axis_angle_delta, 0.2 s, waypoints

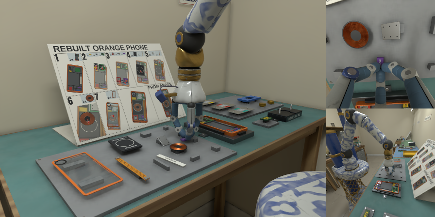R 493 87 21, 0 0 -100, 93 -36 0, 2, tips 0 -10 147, 8 6 147, -7 4 146. Camera -64 429 265, 87 -42 -26, -43 -90 0

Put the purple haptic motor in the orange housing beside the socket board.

position: 0.0 -0.4 1.5; rotation: -0.01 0.01 1.00 0.5; gripper: 0.0; thumb: 0.0 0.6 -0.3; index: -0.8 -0.6 -0.5; middle: 0.5 -0.2 -0.3
